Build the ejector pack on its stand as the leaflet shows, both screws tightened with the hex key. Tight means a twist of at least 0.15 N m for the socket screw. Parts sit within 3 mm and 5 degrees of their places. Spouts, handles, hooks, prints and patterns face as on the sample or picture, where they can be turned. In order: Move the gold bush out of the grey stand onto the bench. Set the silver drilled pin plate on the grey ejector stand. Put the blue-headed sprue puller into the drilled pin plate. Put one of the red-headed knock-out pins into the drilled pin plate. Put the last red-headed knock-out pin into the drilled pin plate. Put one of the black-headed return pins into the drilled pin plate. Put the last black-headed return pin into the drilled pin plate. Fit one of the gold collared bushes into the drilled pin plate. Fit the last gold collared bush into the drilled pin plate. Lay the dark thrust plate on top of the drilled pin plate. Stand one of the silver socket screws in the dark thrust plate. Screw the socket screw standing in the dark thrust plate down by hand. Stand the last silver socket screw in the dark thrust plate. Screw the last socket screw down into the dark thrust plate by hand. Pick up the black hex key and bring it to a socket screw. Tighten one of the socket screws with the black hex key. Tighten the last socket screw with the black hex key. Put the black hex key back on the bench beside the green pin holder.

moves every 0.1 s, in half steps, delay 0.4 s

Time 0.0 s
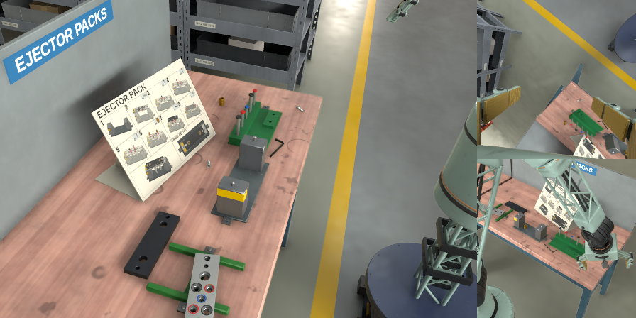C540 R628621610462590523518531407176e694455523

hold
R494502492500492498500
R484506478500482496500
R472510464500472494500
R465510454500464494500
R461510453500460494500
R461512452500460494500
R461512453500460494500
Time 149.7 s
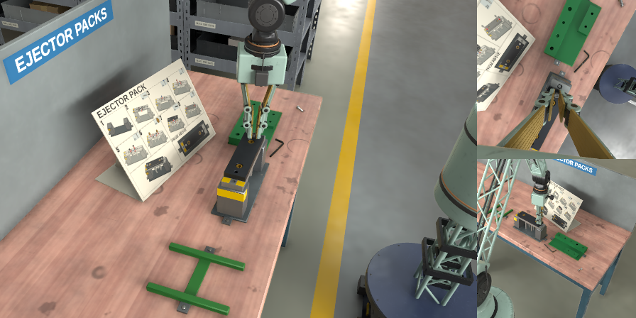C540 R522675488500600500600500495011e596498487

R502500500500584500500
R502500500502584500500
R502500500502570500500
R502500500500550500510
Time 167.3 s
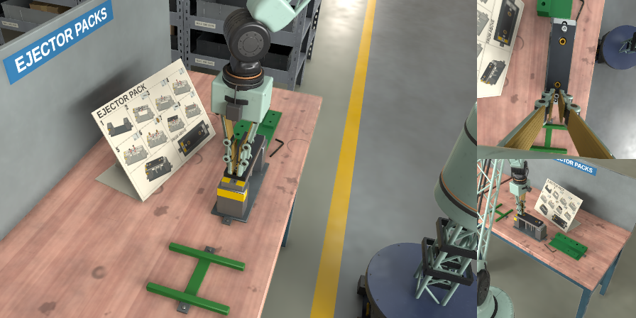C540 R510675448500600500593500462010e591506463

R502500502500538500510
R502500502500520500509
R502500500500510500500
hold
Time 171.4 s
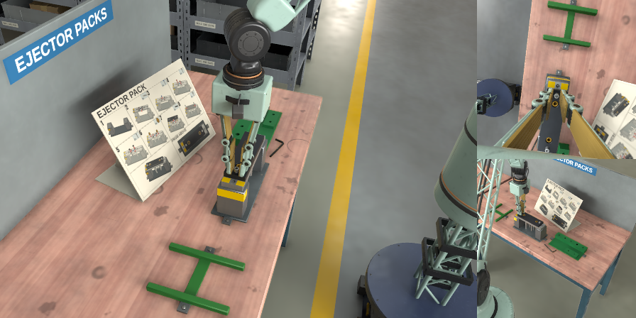C540 R510675448500600500403500525020e591506463

R500500500500414500500
R500500500500414500500
R500500500500414500500
R500500500500412500500
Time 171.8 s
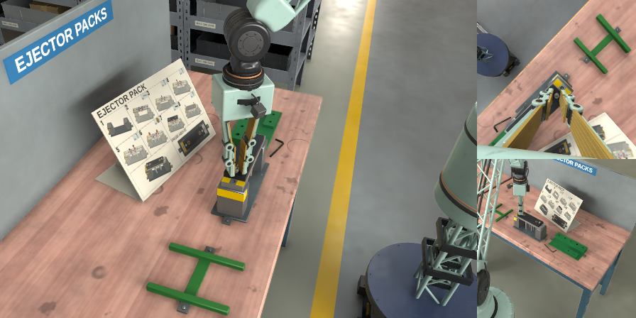C540 R510675448500600500410500457019e591506463

R500500500500420500500
R500500500500442500500
R500500500500464500481
R500500500500480500500
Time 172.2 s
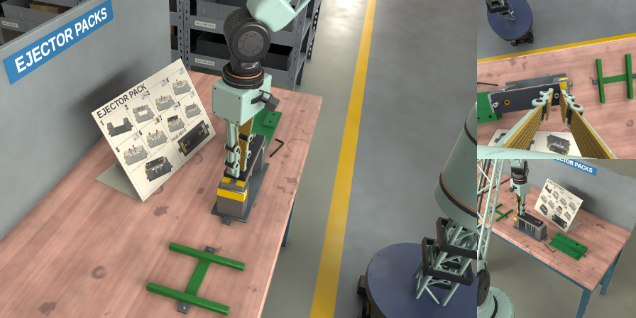C540 R510675448500600500452500412019e591506463

R500500500500500500500
R500500500500538500500
R500500500500570500500
R500500500500586500500
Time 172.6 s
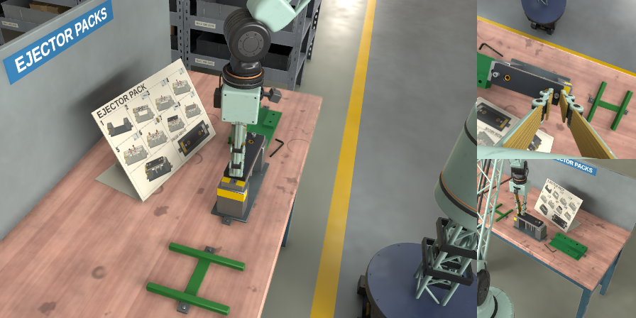C540 R510675448500600500494500400019e591506463

R500500500500588500500
R502500500500588500500
R502500500500586500500
R502500500500586500500
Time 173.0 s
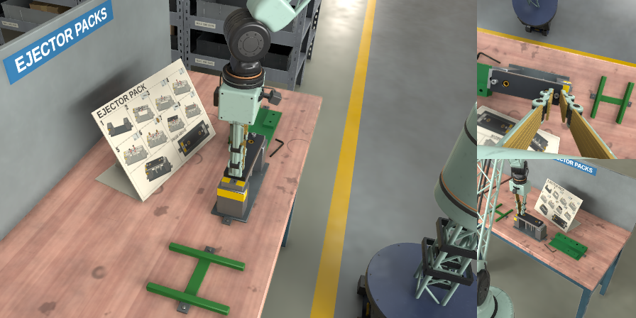C540 R510675448500600500473500404013e591506463

R500500500500588500500
R502500500500588500500
R502500502500586500500
R502500502500586500500
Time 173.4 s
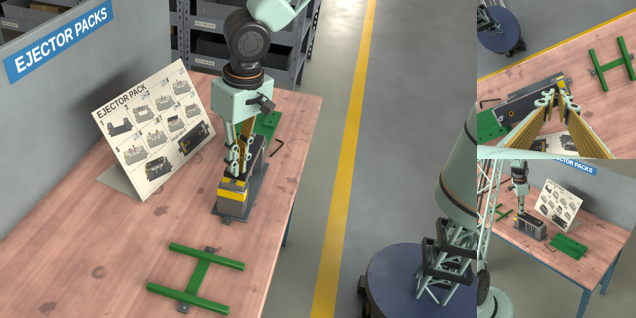C540 R510675448500600500421500438011e591506463

R502500500500588500500
R502500500500588500500
R502500500500588500500
R502500502500586500500
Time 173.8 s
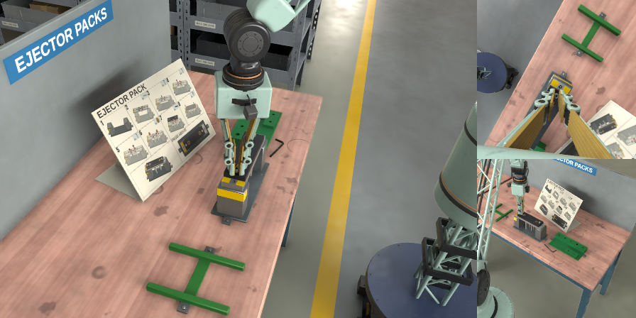C540 R510675448500600500401500488011e591506463

R502500502500586500500
R502500500500586500500
R502500500502588500500
R502500500502588500500
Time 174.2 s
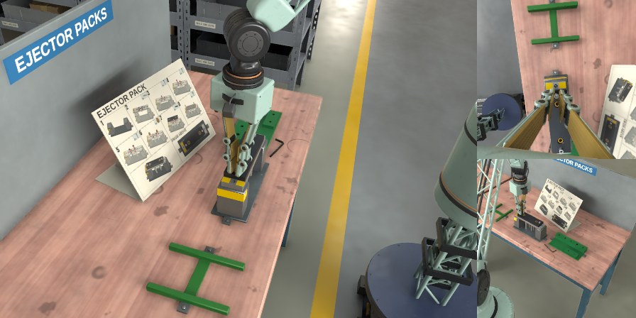C540 R510675448500600500417500555011e591506463

R502500500500588500500
R502500502500586500500
R502500502502586500500
R502500500502588500500
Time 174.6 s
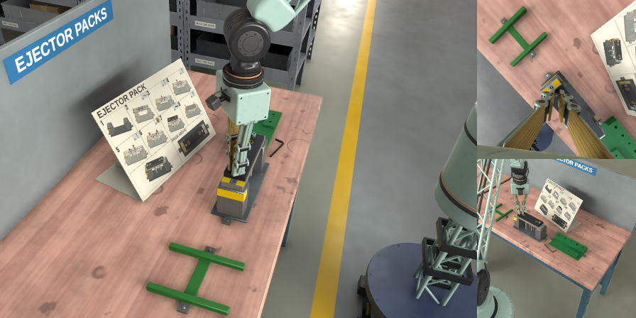C540 R510675448500600500464500593011e591506463

R502500500500588500500
R502500500500588500500
R502500502500586500500
R502500500500586500500
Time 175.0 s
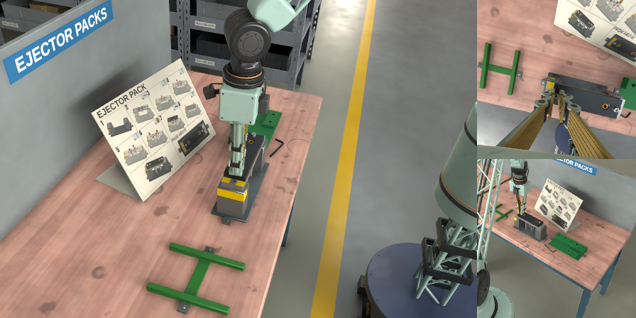C540 R510675448500600500526500597011e591506463

R502500500500586500500
R500500500500586498500
R500500500500588500500
R500500500500588500500
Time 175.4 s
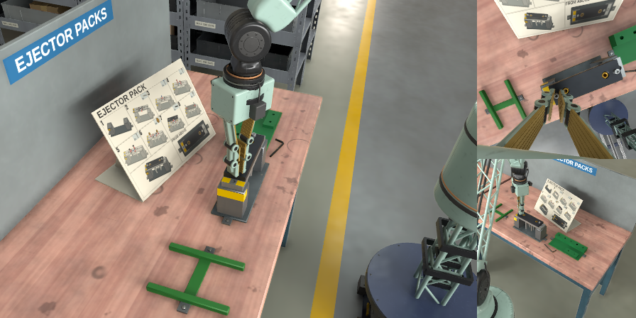C540 R510675448500600500573500569011e591506463

R502500500500588500500
R500500500500588498500
R500500500500586500500
R500500500500586500500
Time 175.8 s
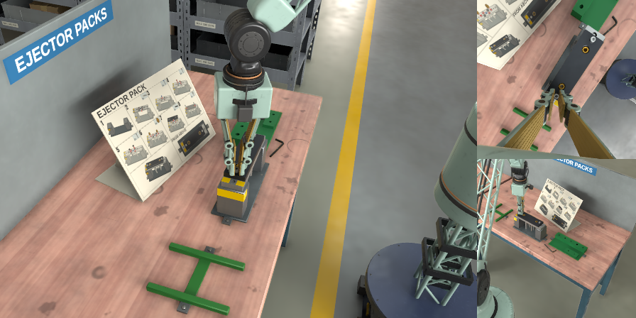C540 R510675448500600500599500514011e591506463

R502500500500588500500
R500500500500576500500
R500500500500554500500
R500500500500534500510
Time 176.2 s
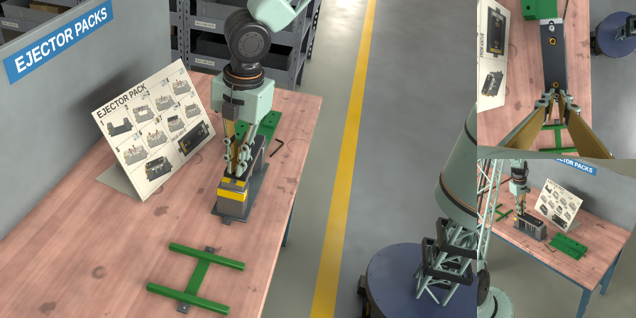C540 R510675448500600500588500453011e591506463

R500500500500518500508
R500500500500508500500
hold
hold
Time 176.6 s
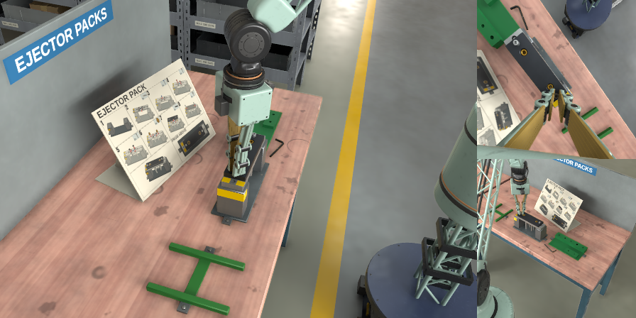C540 R510675448500600500546500411011e591506463

hold
hold
R500500500500466500500
R500500500500430500500
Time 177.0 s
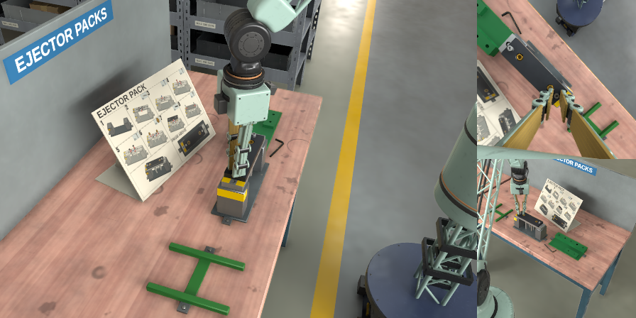C540 R510675448500600500538500407019e591506463

R500500500500412500500
R500500500500412500500
R500500500500414500500
R500500500500412500500
R500500500500412500500
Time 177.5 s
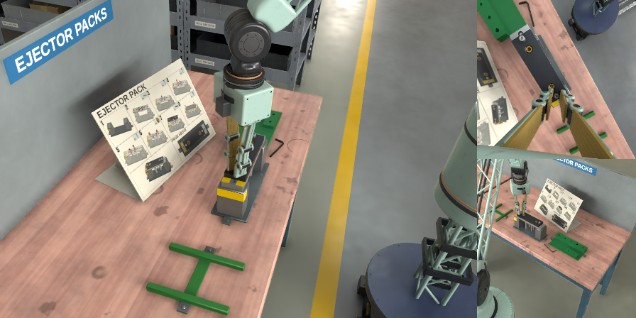C540 R510675448500600500558500419019e591506463

R500500500500414500500
R500500500500414500500
R500500500500412500500
R500500500500412500500
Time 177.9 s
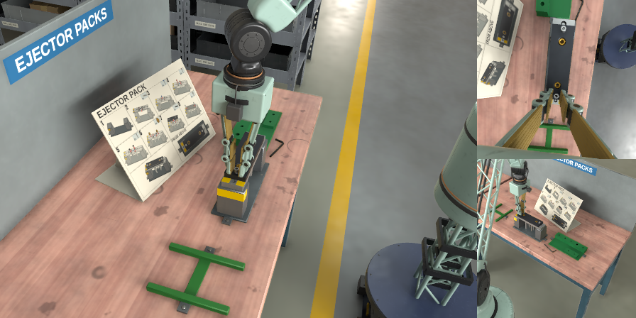C540 R510675448500600500597500476019e591506463

R500500500500412500500
R500500502502414500500
R500500502502414500500
R500500500500412498500
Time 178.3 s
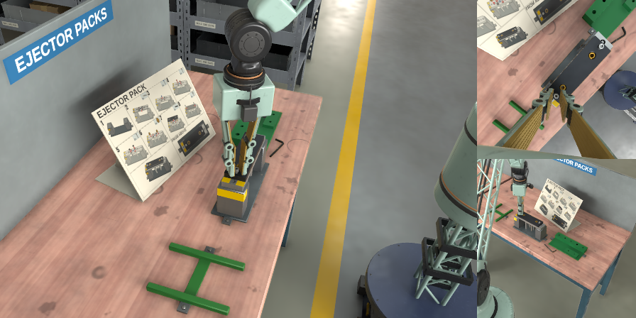C540 R510675448500600500593500538019e591506463

R500500500500412498500
R500500500500412500500
R500500498500414500500
R500500500500414500500
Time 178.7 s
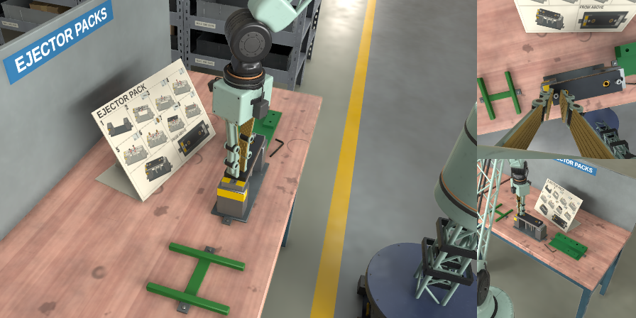C540 R510675448500600500560500580019e591506463

R500500500500412500500
R502500500500412500500
R500500500500414500500
R498500500500414500500
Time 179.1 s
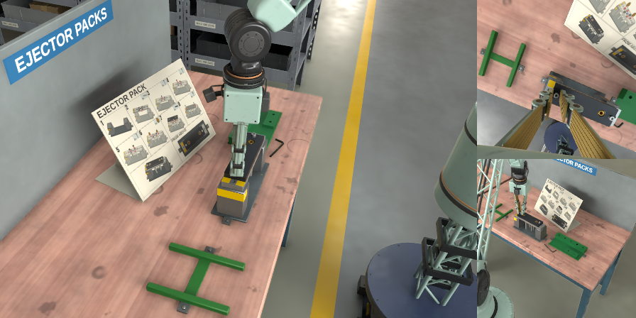C540 R510675448500600500494500600019e591506463

R500498500500412500500
R500500500500412500500
R500500500500412500500
R500500500500414500500
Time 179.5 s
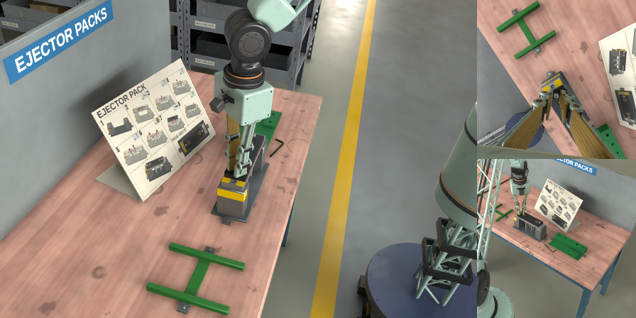C540 R510675448500600500437500577019e591506463

R500500500500414500500
R500500500500412500500
R500500500500412500500
R500500500500414500500
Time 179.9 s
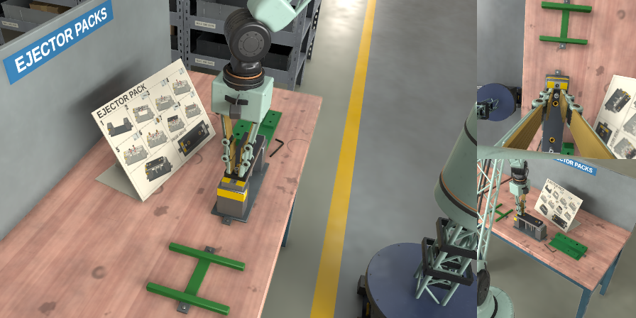C540 R510675448500600500403500525019e591506463

R500500500500414500500
R500500500500412500500
R500498500500412500500
R500500500500414500500
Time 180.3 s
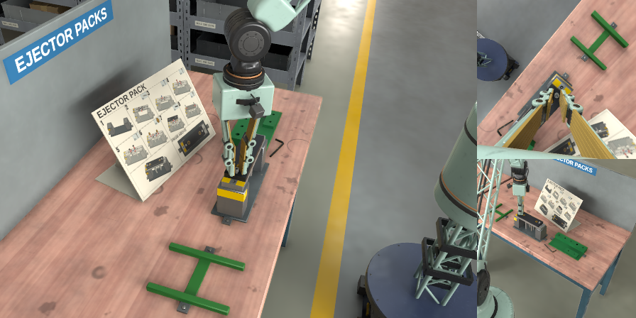C540 R510675448500600500407500464019e591506463

R500500500500414500500
R500500500500420500500
R500500500500440500500
R500500500500462500481
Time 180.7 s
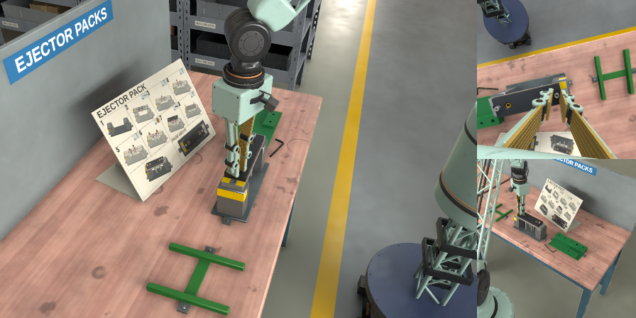C540 R510674448500600500446500416019e591506463

R500500500500480500500
R500500500500502500500
R500500500500540500500
R500500500500572500500
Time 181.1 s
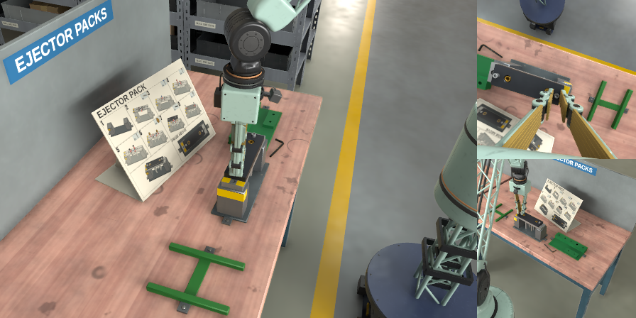C540 R510675448500600500490500401019e591506463

R500500500500586500500
R500500500500588500500
R500500500500586500500
R500500502500586500500
